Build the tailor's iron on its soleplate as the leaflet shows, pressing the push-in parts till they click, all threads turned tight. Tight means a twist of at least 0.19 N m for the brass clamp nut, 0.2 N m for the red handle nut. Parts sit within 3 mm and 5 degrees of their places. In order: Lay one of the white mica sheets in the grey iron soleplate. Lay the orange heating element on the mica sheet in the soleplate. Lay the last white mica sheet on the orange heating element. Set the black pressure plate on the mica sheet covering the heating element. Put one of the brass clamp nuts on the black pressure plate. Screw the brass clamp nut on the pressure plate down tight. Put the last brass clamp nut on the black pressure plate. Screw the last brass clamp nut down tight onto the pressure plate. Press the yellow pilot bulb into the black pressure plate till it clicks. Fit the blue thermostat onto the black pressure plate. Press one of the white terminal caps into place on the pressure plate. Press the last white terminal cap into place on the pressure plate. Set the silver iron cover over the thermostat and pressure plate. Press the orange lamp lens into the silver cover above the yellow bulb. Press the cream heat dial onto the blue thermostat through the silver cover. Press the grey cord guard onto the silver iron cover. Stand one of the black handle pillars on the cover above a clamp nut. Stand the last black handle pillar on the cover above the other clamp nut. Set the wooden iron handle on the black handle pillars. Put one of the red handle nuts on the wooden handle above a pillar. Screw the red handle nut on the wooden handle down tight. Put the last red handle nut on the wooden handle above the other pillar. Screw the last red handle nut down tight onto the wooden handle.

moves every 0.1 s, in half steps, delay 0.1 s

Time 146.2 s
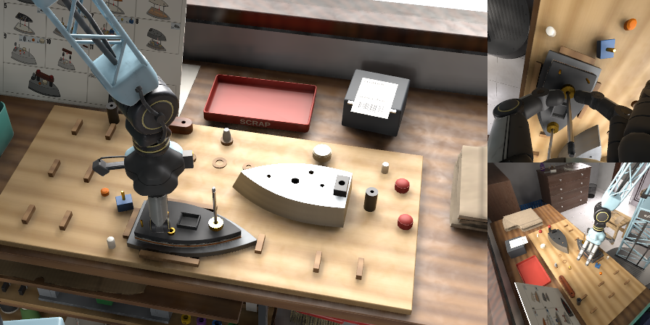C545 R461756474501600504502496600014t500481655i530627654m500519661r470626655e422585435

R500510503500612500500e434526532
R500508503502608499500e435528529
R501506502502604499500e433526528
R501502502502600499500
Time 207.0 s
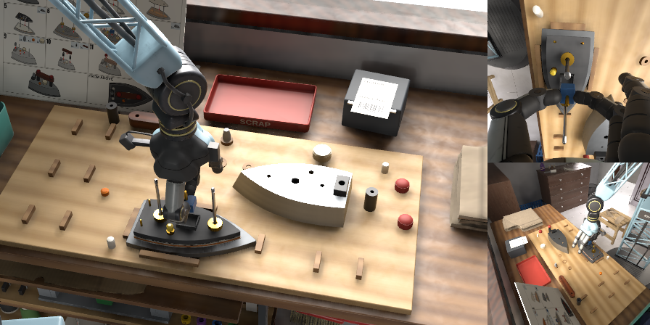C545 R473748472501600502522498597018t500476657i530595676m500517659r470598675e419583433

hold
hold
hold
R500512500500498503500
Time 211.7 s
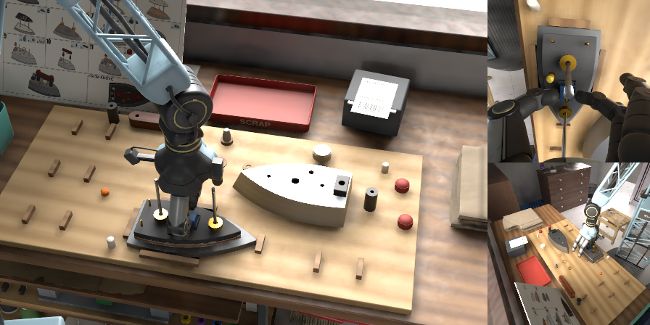C545 R473755472498600502520499598027t500472657i530599674m500522660r470601673e425587437

R500422500t500502500i500515490r500513491
R500410500i500511492r500510492
R506416501t500502500m500499500r500508493
R515434504497504500500i500504497r500506495
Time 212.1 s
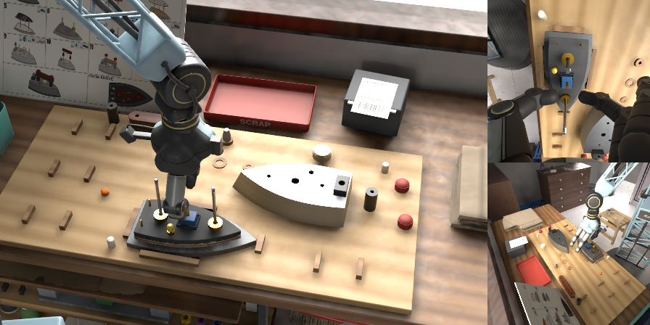C545 R473741472498600502520498598032t500471657i530621660m500526660r470619662e418580428

R539456515497510500500
R566470528497518500500
R596488538500526500500
R614502544500530500500e543550563
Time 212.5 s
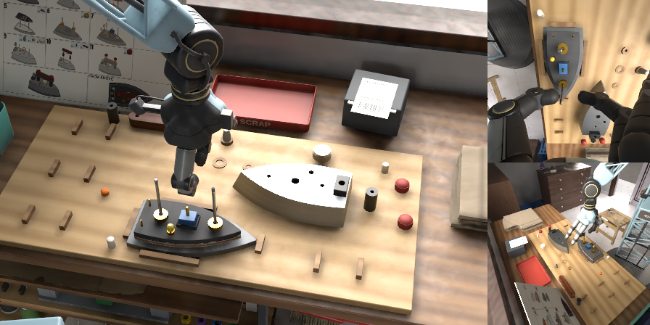C545 R480730474499600501527499596030t500472658i530624657m500525660r470625657e418578425

R623514547500532500500e551562574
R627522549499532498500
R625528549500532497500
R625530549500534497500
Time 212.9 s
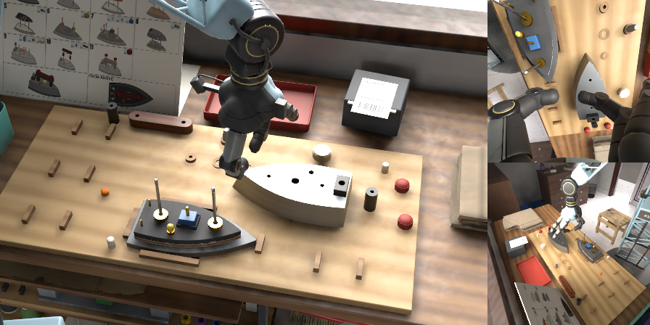C545 R504732484499600500547500588030t500472658i530624657m500525660r470625657e427589439

R623532547502534499500
R625534549502532499500e573588553
R623538547503532498500e575594549
R622540548502532496500
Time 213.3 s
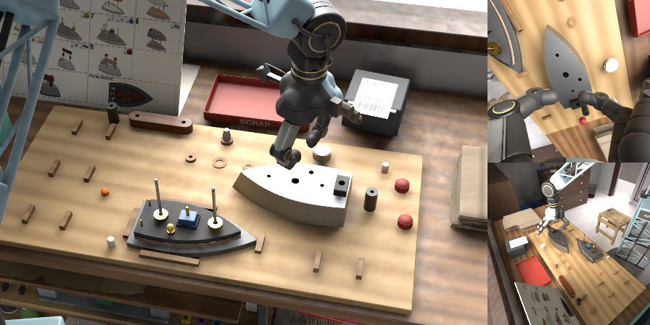C545 R529738493499600500566501575030t500472658i530624657m500525660r470625657e442606451

R622542546500532497500
R621542547502532499500
R610540542502528499500
R593538537503524498500
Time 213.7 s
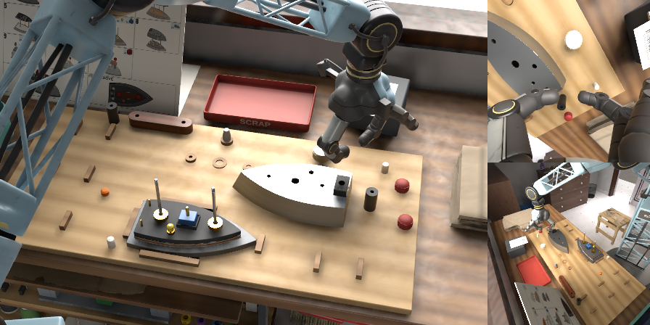C545 R553746503500600499581501559030t500472658i530625657m500525660r470625657e459627459

R569530528503518498500
R546524518503512498500
R523512510
R508504504502502499500
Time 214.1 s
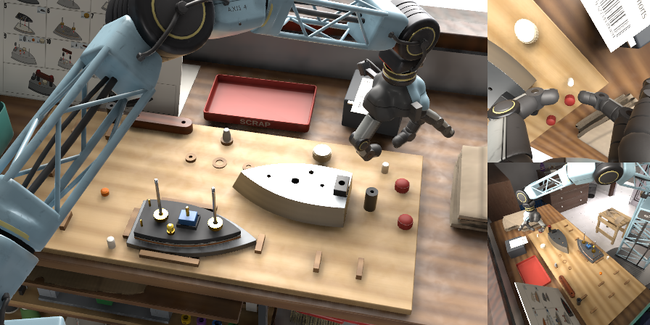C545 R568752509500600499588500548030t500472658i530625657m500525660r470625657e472643459

R501498502
hold
hold
R499514498t500503500m500497500e492510506
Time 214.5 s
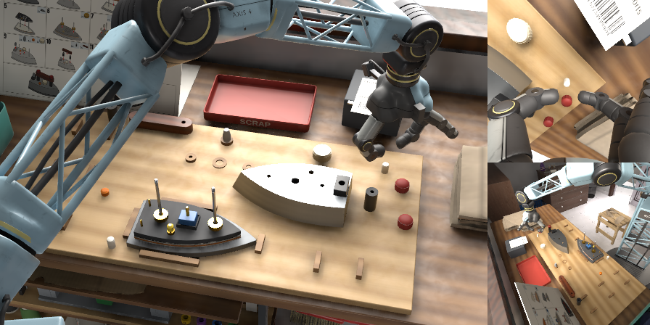C545 R569753509500600500588500547030t500472658i530625657m500525660r470625657e473644459

R498528497t500502500i500499501m500497499r500499501e493516508
R498542497t500507497i500496503m500488495r500495505
R500540500t500502500i500500499m500499500r500501500
R502532499t500503499i500499501m500495499r500498501
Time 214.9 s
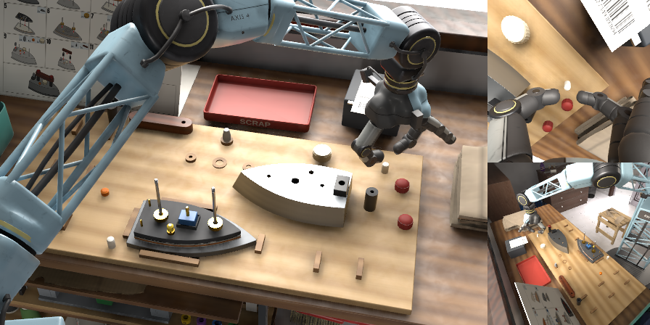C545 R569758509500600500588500547024t500474657i530623658m500521659r470624658e472647460

R500520500t500499502i500503497m500505503r500502498
Rt500499501r500502498
Ri500501499r500503497
R500500500r500505496
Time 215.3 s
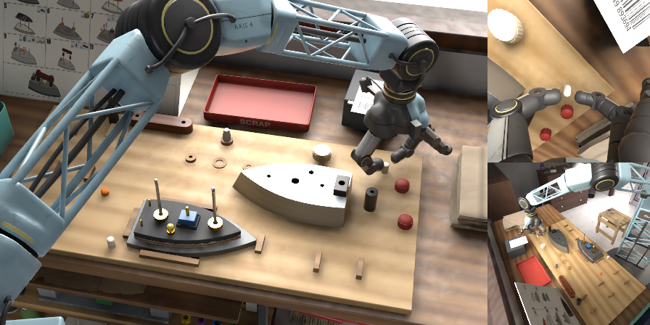C545 R569762509500600500588500547022t500476658i530624658m500521659r470621660e473649460

hold
hold
R500500500t500504500m500496500r500503497
Rt500506500m500495500
Rm500495500
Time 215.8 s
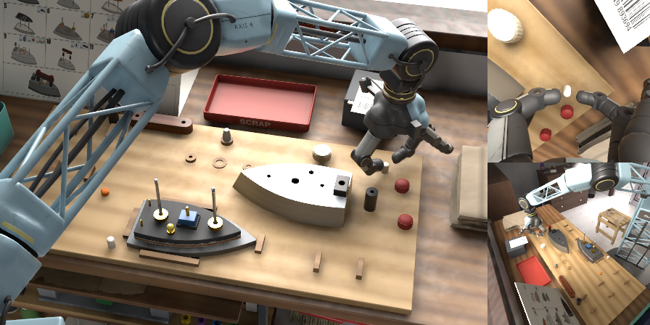C545 R569762509500600500588500547023t500476658i530625657m500522660r470623658e473649460

Rt500504500m500495500
Rt500503500m500495500
Rt500503500m500495500r500503497
Rt500503500m500495500
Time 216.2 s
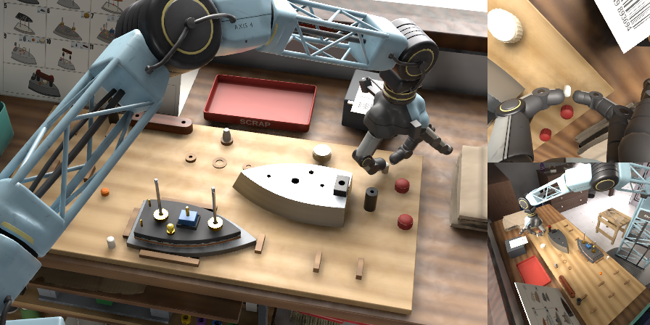C545 R569763509500600500588500547011t500481658i530625657m500516660r470622660e473650460

Rt500504500m500495500
Rt500504500m500495500
Rt500500499m500498499
Rt500502498i500496503m500495497r500502498
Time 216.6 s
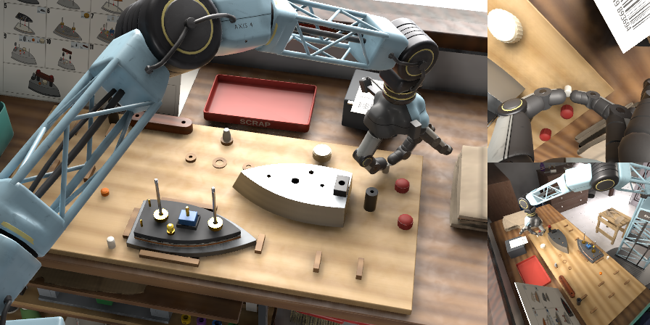C545 R569762509500600500588500547005t500483659i530625657m500512661r470621660e473649460

Rt500503496i500493506m500493495r500497502
Rt500504497i500493506r500494505
Rt500506497i500492506m500492496r500493505
Ri500492506r500495504
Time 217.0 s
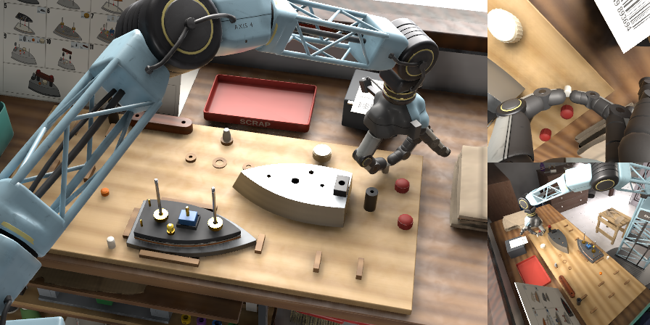C545 R569763509500600500588500547006t500483658i530619661m500511660r470615665e473650460

Ri500492506r500496503
Ri500492505r500494504
R500498500i500492505r500497502
R497492500i500492505
